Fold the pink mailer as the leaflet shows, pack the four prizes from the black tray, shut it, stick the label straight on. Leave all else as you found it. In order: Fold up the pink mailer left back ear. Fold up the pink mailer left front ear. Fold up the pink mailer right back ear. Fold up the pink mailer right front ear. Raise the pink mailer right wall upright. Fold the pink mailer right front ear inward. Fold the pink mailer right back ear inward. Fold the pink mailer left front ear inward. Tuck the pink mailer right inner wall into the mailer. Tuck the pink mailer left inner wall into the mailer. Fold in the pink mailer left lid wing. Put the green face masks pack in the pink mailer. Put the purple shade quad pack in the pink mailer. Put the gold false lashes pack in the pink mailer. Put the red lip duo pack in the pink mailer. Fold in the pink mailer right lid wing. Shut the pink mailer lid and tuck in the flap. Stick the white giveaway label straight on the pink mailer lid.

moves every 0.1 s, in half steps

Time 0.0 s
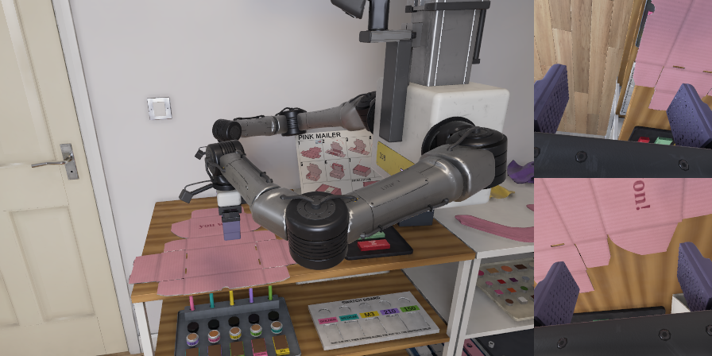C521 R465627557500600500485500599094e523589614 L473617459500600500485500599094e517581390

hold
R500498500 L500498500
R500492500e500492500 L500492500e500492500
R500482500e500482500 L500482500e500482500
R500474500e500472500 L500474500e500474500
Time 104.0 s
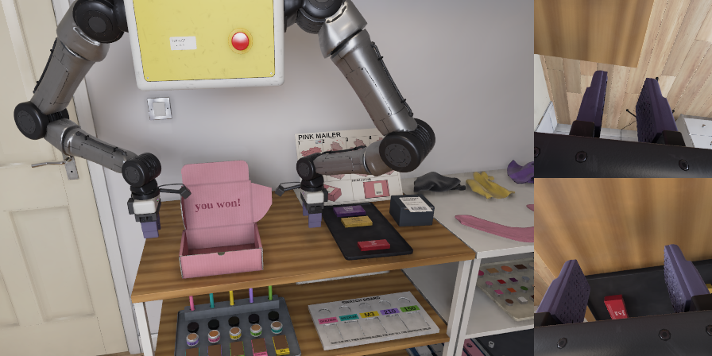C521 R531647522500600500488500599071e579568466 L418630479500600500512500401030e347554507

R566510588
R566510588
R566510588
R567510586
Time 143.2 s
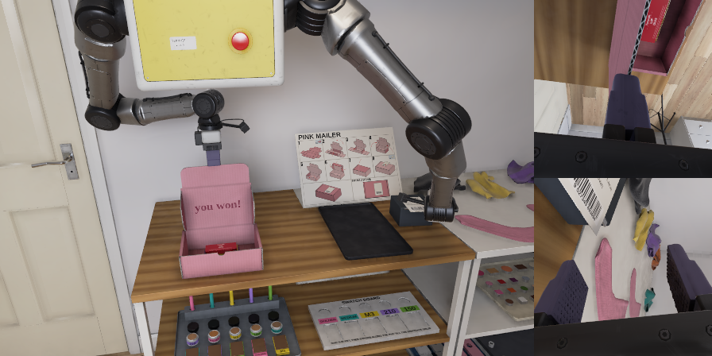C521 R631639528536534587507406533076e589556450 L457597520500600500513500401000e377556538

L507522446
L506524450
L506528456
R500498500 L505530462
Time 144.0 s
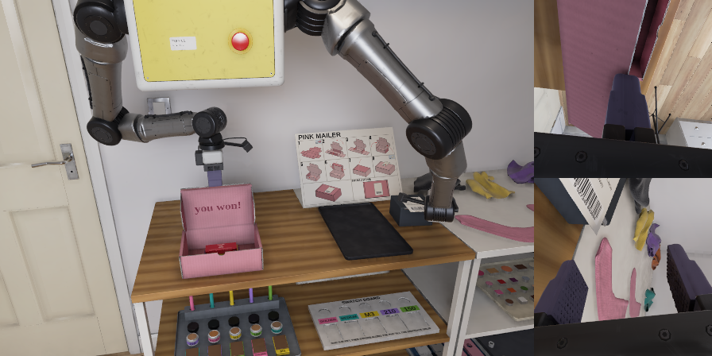C521 R631639528536534587508406533076e589556449 L459608504500600500513500401000e382565530

L500542502
L499542510
L496540518
L496534520
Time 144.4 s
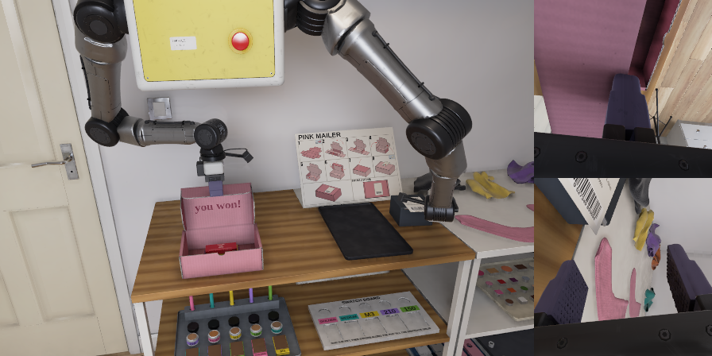C521 R632638528536534587507406533076e589556449 L459616506500600500513500401000e381565529

L497520516
L497506508
L497482508
L497460512
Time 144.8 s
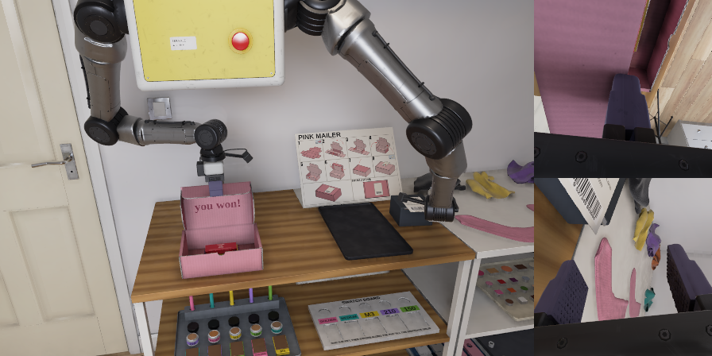C521 R632638528536534587507406533076e589556449 L459615508500600500513500401000e380564529

L499450516
L498450518500500500540
L497452534500500500540
L493458554500500500540
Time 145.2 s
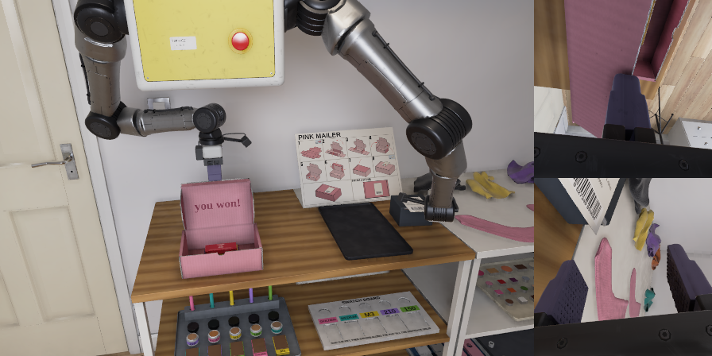C521 R632638528536534587507406533076e589556449 L458604514500600500513500401000e379561533

L490470569500500500540
L490482571500500500540e483462533
L494492548500498500540
L498498520500500500540
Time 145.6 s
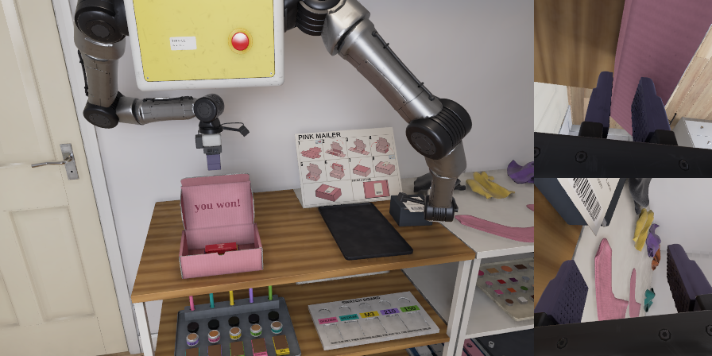C521 R631638528536534587507406533076e589556449 L457601526500600500513500401026e376554539

L500500500500500500532
hold
hold
hold
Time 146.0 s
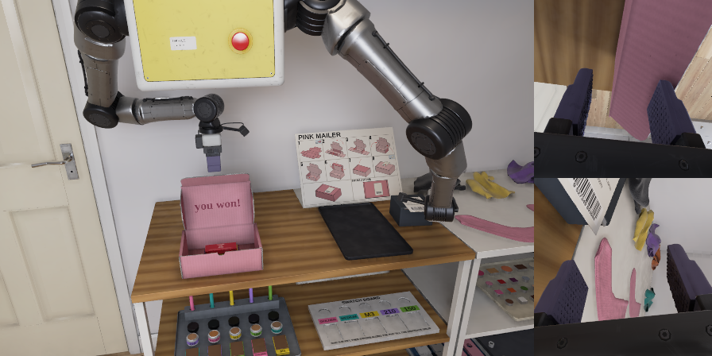C521 R631638528536534587507406533076e589556449 L457601526500600500513500401054e376554539

L500520498
L501540494
L501548484
L502546476
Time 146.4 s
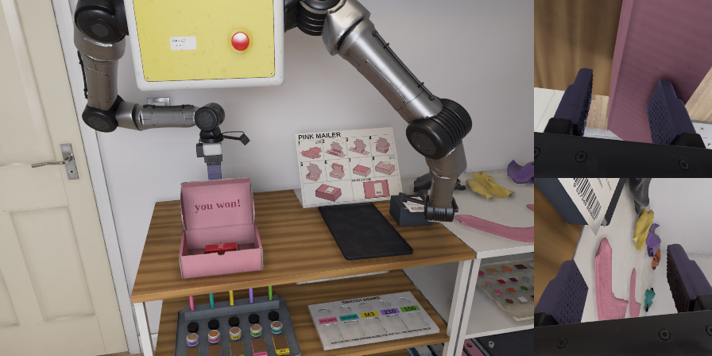C521 R631638528536534587508406533076e589556449 L457608523500600499513499401054e376557537

L502544480
L501544484
L502544474
L506548452
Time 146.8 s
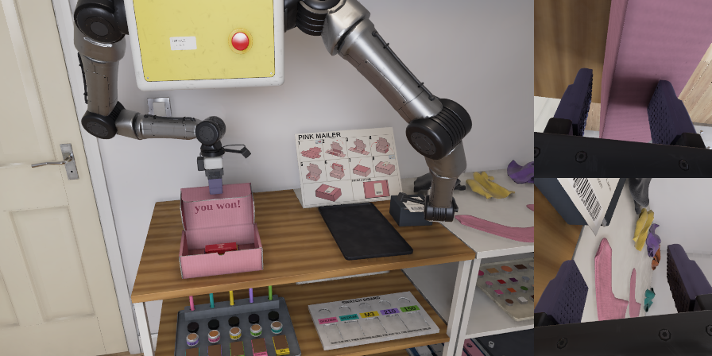C521 R631638528536534587508406533076e589556449 L457616519500600499513499401054e377561533

L507548440
L507548442
L507550446e517526471
L506552450504500502500
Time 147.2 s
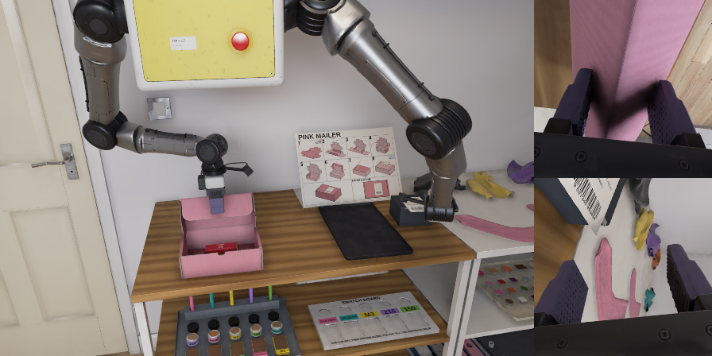C521 R631639528536534587508406533076e589556449 L459627506500600500513500401055e380567526

L505546462516500503500
L503538468530500505500
L502536474536500505500
L502534478538500505500
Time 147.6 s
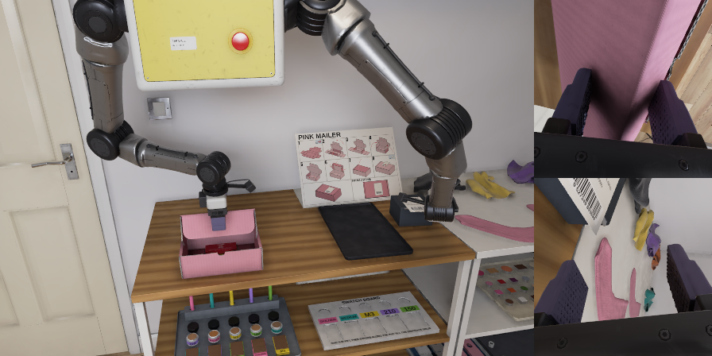C521 R632639528536534587507406533076e589556449 L460635499497598521513521403055e385573518

L502536480538500505500
L502536482536500505500
L501530484532500505500
L501524488526500504500
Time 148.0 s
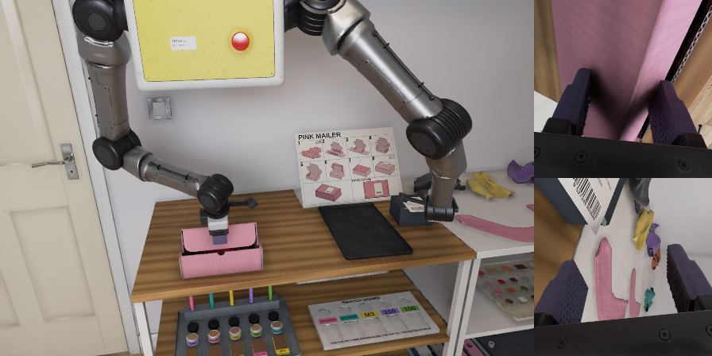C521 R632638528536534587507406533076e589556449 L460642496494589545512545412055e392578510

L501524488522500504500e526510482
L501524488516500501500
L501518486496500500500
L502514482476500498500
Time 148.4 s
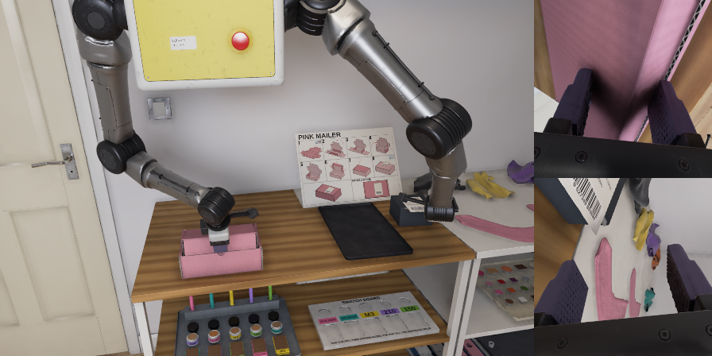C521 R632638528536534587507406533076e589556449 L461646493493587548511549414054e396580507

L501510486466500495500
L501510488462500495500
L501510492460500494500
L501510494462500495500e482488524
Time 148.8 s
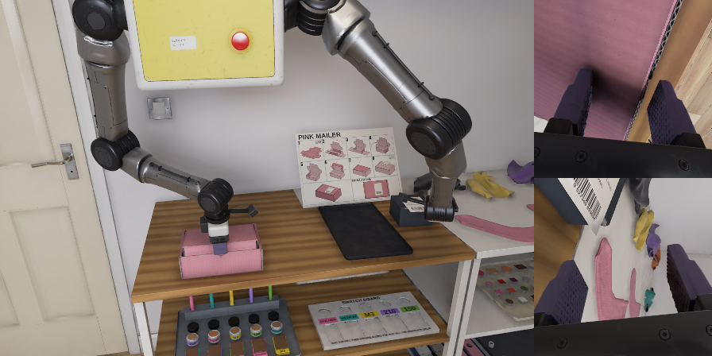C521 R631639528536534587507406533076e589556449 L461648491497597523513524404054e391578509

L500512496464500495500
L500512498466500495500
L500512498474500498500
L500514500482500498500
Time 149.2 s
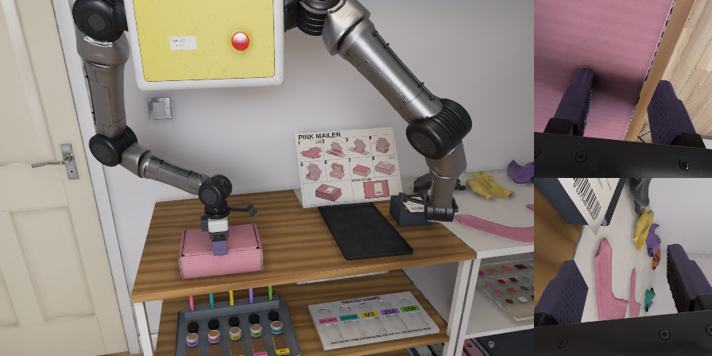C521 R631638528536534587507406533076e589556449 L461651490499600502513502401054e389576513

L500514500
L500512500
hold
L498498500500500500460
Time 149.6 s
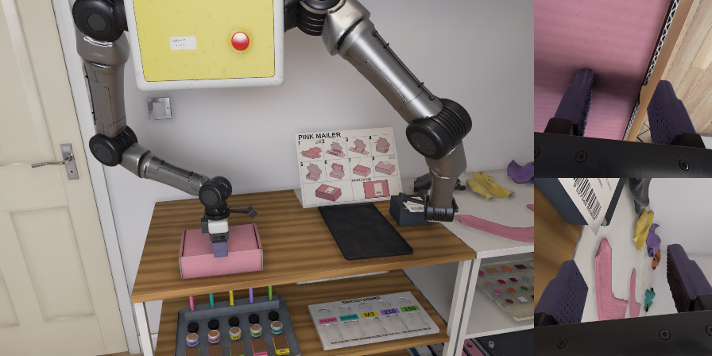C521 R631639528536534587507406533076e589556449 L461652490500600500513500401054e389576513

L493466505498500500460
L485434513498500500460
L463440533e453470532
L439468549500500500460e439460535
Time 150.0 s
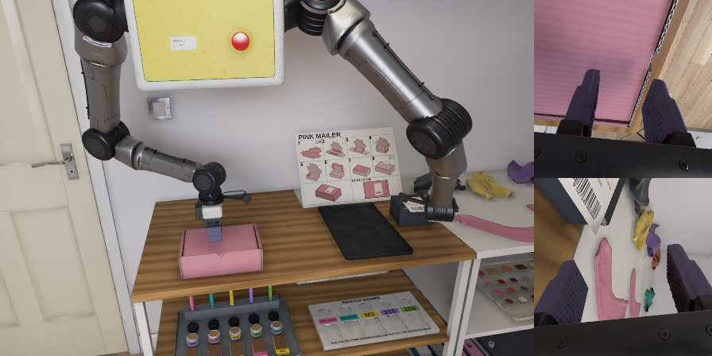C521 R632638528536534587507406533076e589556449 L456642495500600499513499401038e383572517

L424488561502500500460
L420496563500500500467
L424498561
L428498560
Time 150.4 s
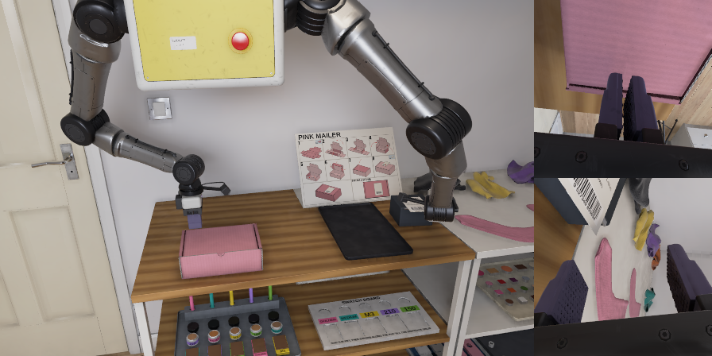C521 R631638528536534587507406533076e589556449 L439641508500600499513499401002e368562522

L457498536
L485500513
L502500500
hold
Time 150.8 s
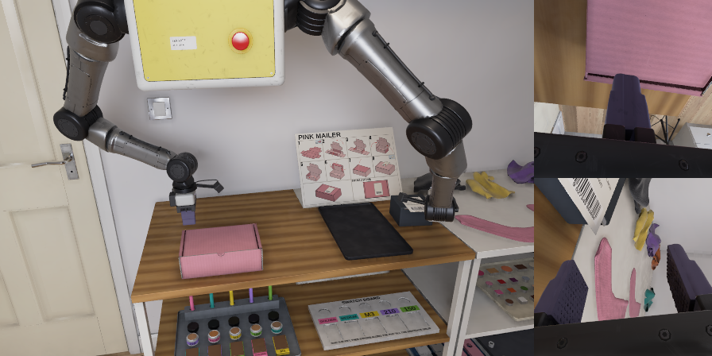C521 R632638528536534587507406533076e589556449 L436641512500600499513499401000e363559523

hold
hold
Re501504488 L500498498e499506506
R500498500e502508480 Le497512508
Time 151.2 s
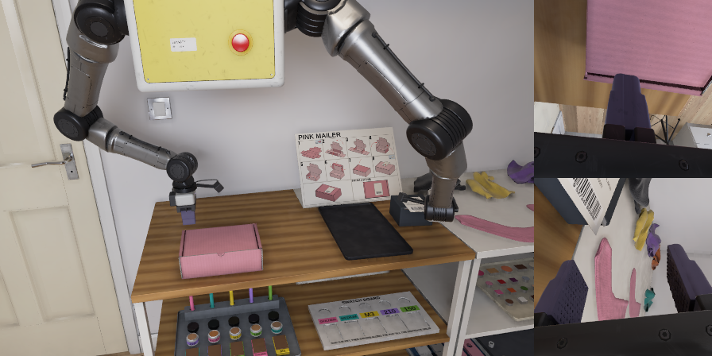C521 R632638528536534587507406533076e589556449 L436640511500600499513499401000e363559524

Re504512476 Le493518505
Re504512474 Le491522505
Re505516472 Le491526507
Re505518472 Le491528507
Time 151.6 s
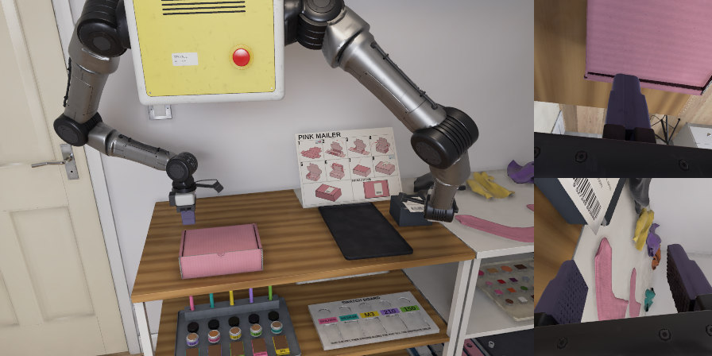C521 R631638528536534587508406534076e590559443 L435640511500600499513499401000e361563525

Re503520472 Le491530505
Re501520472 Le493530505
R500500500e500520474 Le493528507
Re500520478 L500500502e495526508
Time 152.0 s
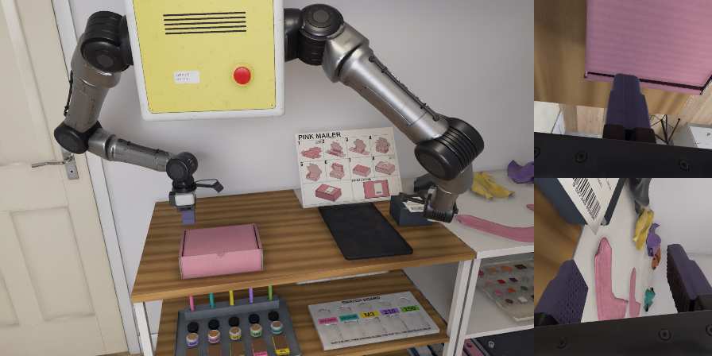C521 R632638528536534587507406534076e590563438 L435640511500600499513499401000e359569527

Re498520480 Le495524506
Re497516484 L500502500e498520504
R500502500e497512490 Le500516504
Re499508494
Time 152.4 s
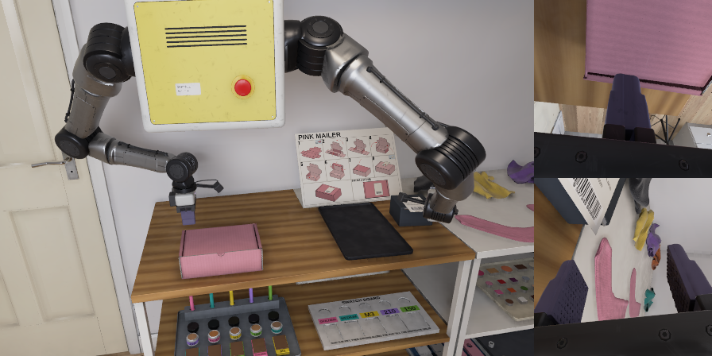C521 R632638528536534587508406534076e590567434 L435640511500600499513499401000e358574528

hold
hold
R500504502502500500460
R495516510510490499460
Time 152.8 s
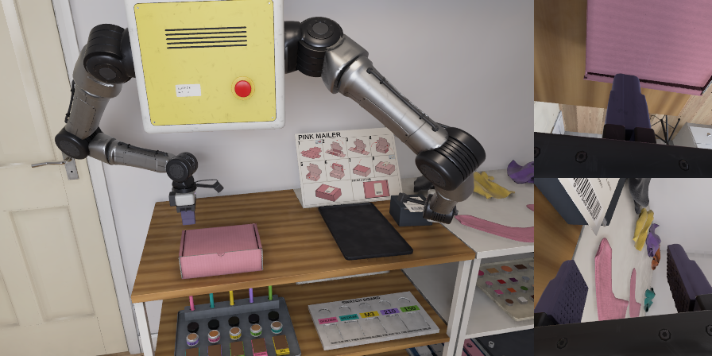C521 R632639528536533587508406533076e590567434 L435640511500600499513499401000e358574528

R491526515518480500460
R492528517522474500500
R490530517522474500460
R488532517524474500463
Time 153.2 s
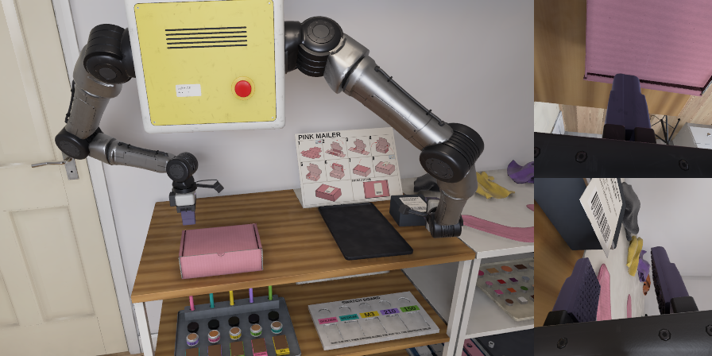C521 R629645532518517597502402517046e596569447 L436640511500600499513499401000e358574528

R488532517524474500500
R490532517524474498500
R490530519520474498500
R492518525512484499500
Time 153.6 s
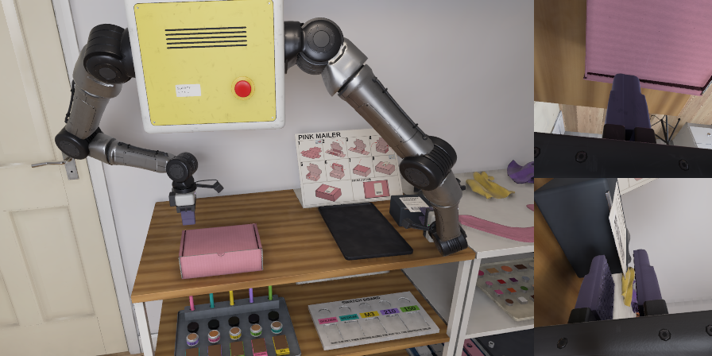C521 R627652536500501600500400501022e592580464 L435640511500600499513499401000e358574528

R497506530504494500500
R501502530
R501502530
R498500520
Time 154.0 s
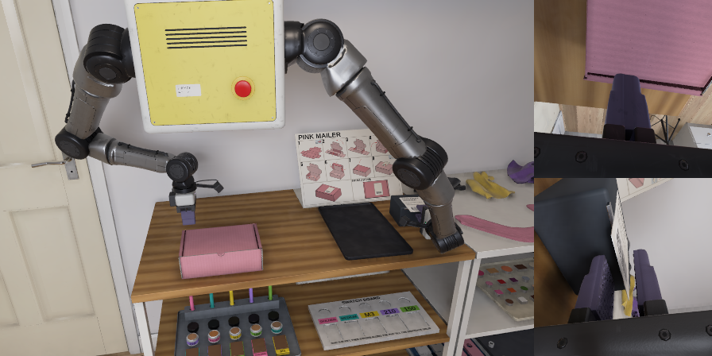C521 R627652543499500600500400500022e591583471 L435641511500600499513499401000e358574528

R499500506
hold
R500500498500500500478
R500500500
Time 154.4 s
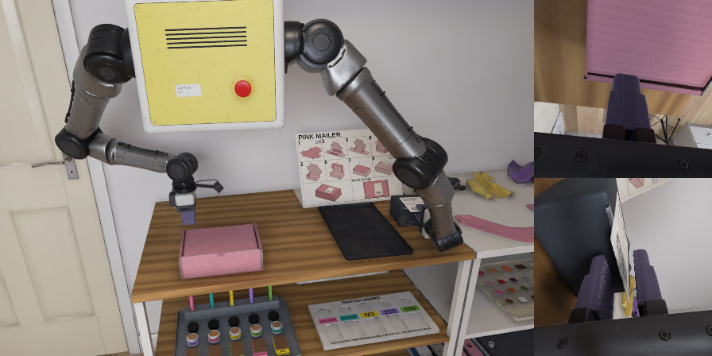C521 R627652543499500600500400500022e591583471 L435641511500600499513499401000e358574528

hold
hold
hold
hold
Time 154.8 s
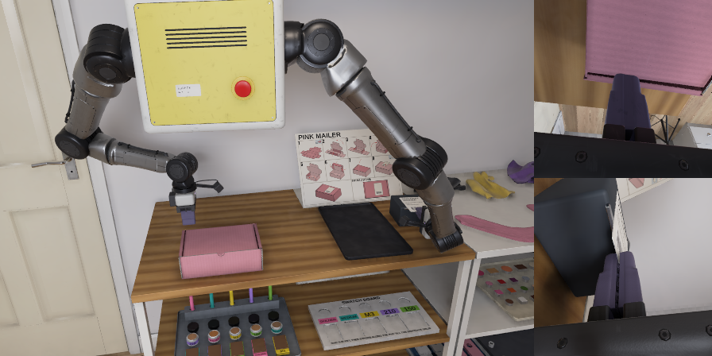C521 R627652543499500600500400500000e591583472 L435641511500600499513499401000e358574528

hold
hold
R499496488
R500488476
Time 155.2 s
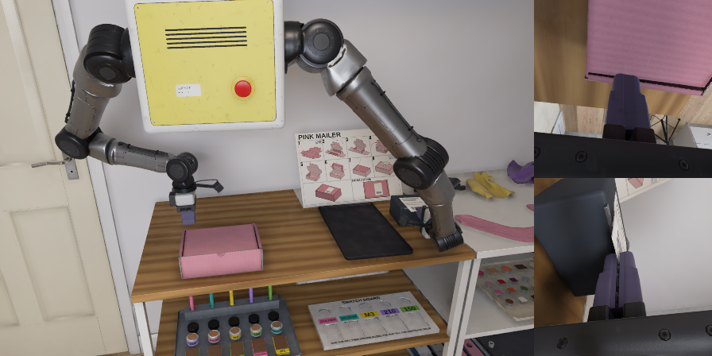C521 R627651542499500600500400500000e591583471 L435640512500600499513499401000e358574528

R497460470
R492428477e551426422
R466428477500498500500
R428452471
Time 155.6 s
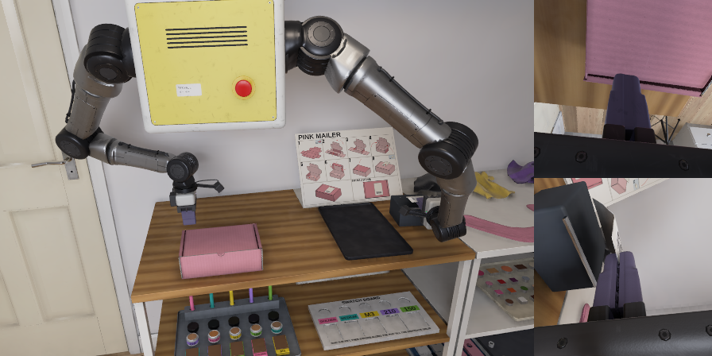C521 R624640537499501600500400501000e599570456 L436641511500600499513499401000e358574528

R399478467500496500500
R391492466
R392496468
R392500468500498500500e470504451
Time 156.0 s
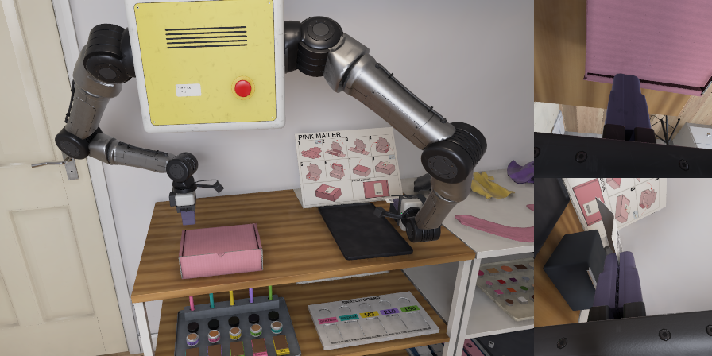C521 R599637529497501600500400501000e595567442 L435641511500600499513499401000e358574528

R392500468500496500500
R392498468
R390500468
R391500466500498500500e457510460
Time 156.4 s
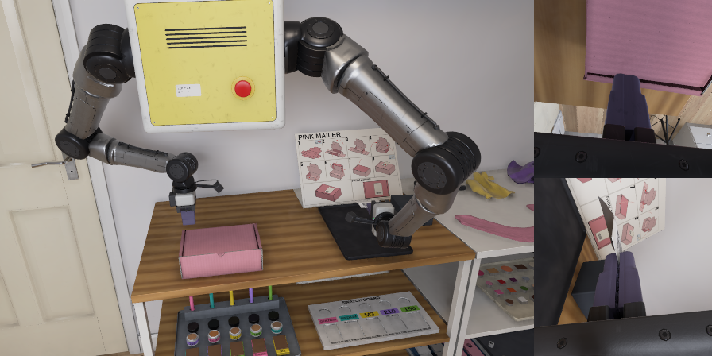C521 R576637522496501600500400501000e586568431 L435641511500600499513499401000e358574528

R392500468500496500500
R394498468500496500500
R392500468
R391500466498498500500
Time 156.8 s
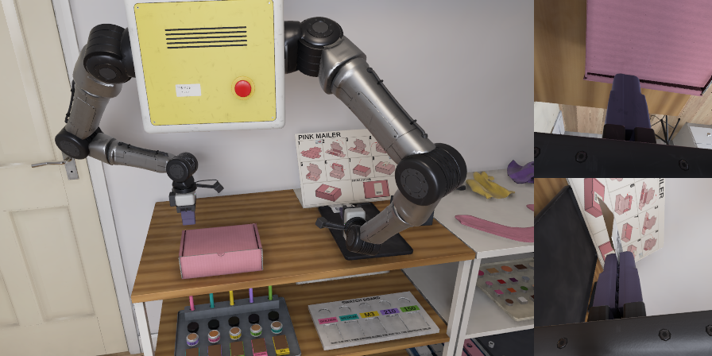C521 R553636516494502600499400502000e576571423 L435641511500600499513499401000e358574528

R393500466498496500500e448510471
R392498468e450510475
R394498468
R392498468500498502500
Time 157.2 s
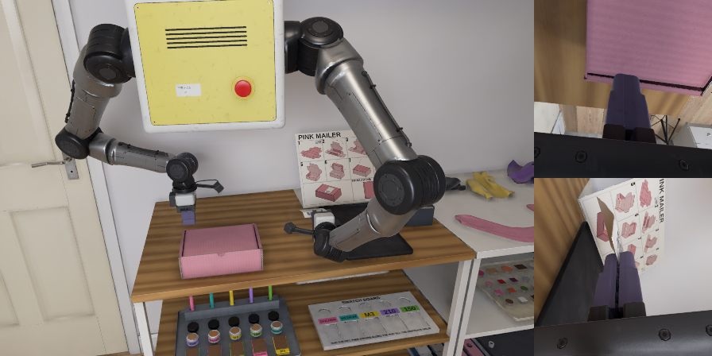C521 R530636509493503600499400502000e563573417 L435641511500600499513499401000e358574528

R392500468500496502500
R394500468500496500500e441510483
R394500468e441510487
R392500468500498500500
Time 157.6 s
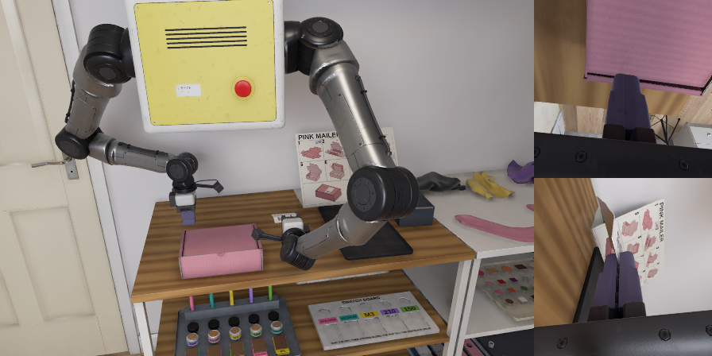C521 R511636503491503600500400503000e550576413 L436641511500600499513499401000e358574528

R390504472
R390510476498496500500
R391512482
R391516484e430522514
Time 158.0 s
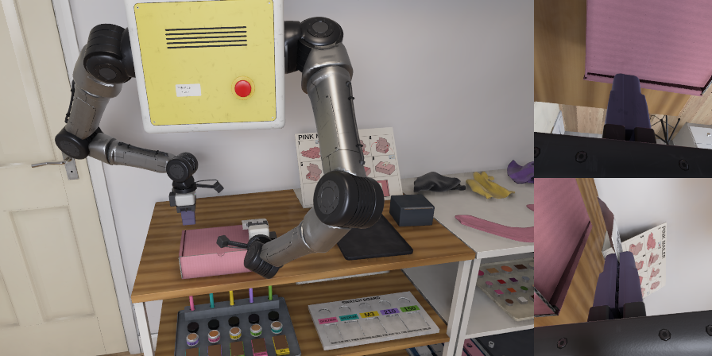C521 R484638498490503599499400503000e534578412 L436641511500600499513499401000e358574528

R391518486500498500500
R391520486500496500500
R419514489
R462506495
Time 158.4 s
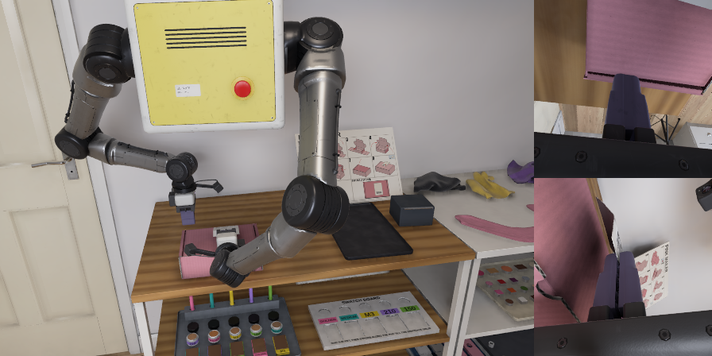C521 R465641495488503599500400503000e519582417 L435640511500600499513499401000e358574528

hold
hold
hold
hold
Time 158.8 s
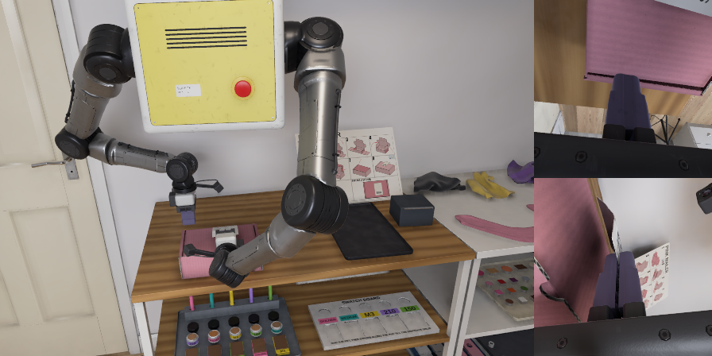C521 R465641495488503599499400503000e519582417 L435641511500600499513499401000e358574528

R502512500496500500500
R502524500 L506500501
R500530500496500500500 L538502505
R500526502496500500500 L573506511502500500500
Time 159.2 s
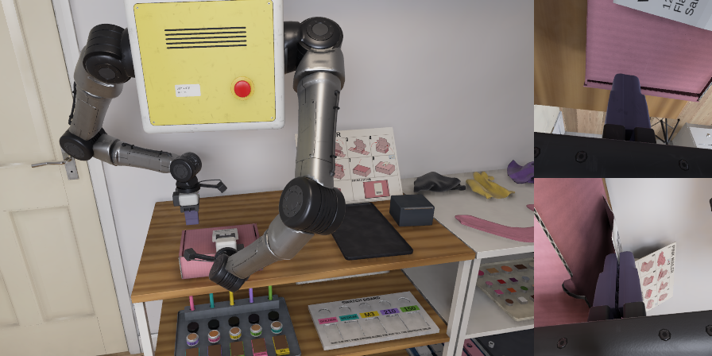C521 R465646495488506599499400506000e518584419 L440641512500600499513499401000e361576529

R504516502 L593510512
R502506500498500500500 L591514514
L581528513
L571540510e576528509
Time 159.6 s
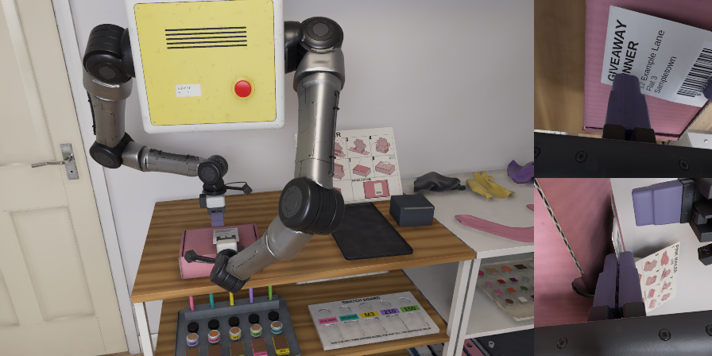C521 R465647495488507599499400507000e517584419 L459646515500600500513500401000e379584532

L544538506
L516528501
L498520500
L498514500
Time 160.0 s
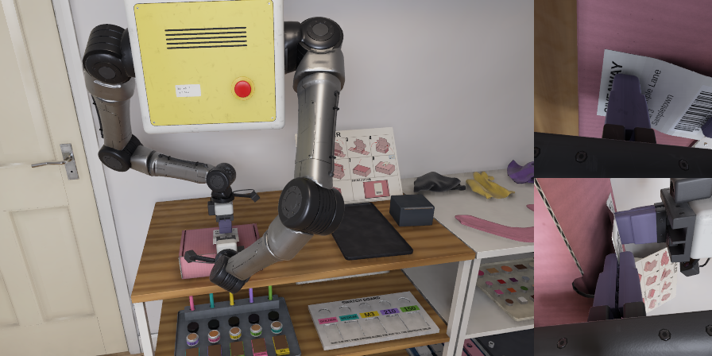C521 R465647495488507599499400507000e518584419 L463651515500600500513500401000e385587532

L500510500
R502500500500500500510 L500512500
L500514500
hold
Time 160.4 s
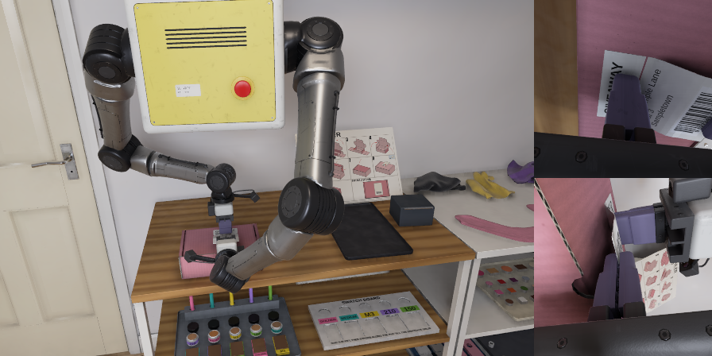C521 R465647496488507599499400507000e518584419 L463651515500600500513500401000e385587532

L500512500
hold
hold
R502500498
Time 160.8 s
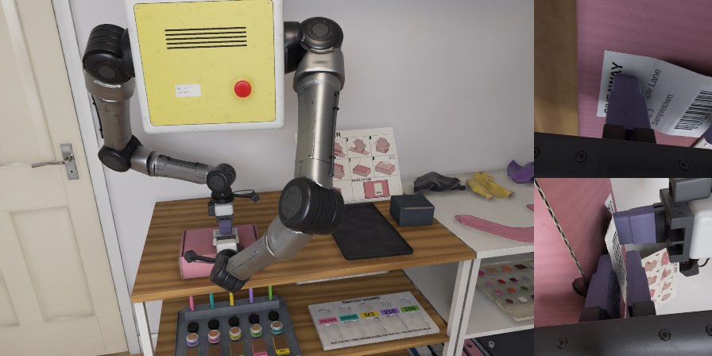C521 R465647495488507599499400507010e518584419 L463651515500600500513500401000e385587532

R503500488
R504500474
R506498458
R513496449500500500530 L500510500
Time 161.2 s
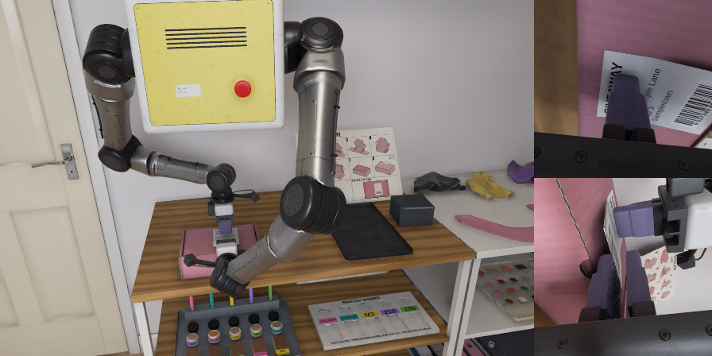C521 R466647489488507599499400507010e518583418 L463651515500600500513500401000e385587532

R535484463500500500500e534480477 L500498496
R560474479e555474471 L501488488
R574470487e563470470 L508488461
R574472487e561470471 L509500441
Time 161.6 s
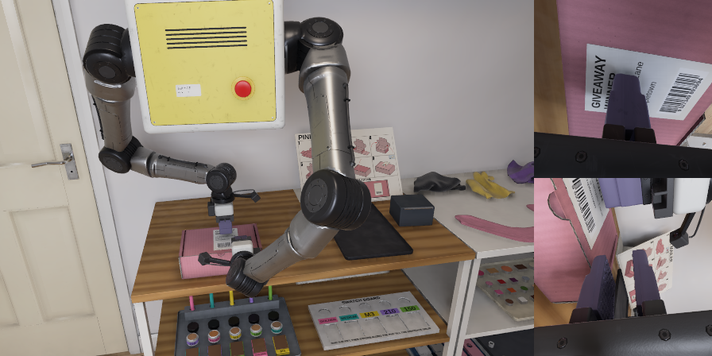C521 R476643485488507599499400507020e528578412 L463650512500600500513500401000e385588531

R574470485e560468475 L506510452
R574470485e560466477 L502514482
R573472489e558464481 L500514502
R567474488e554466485 L498514500
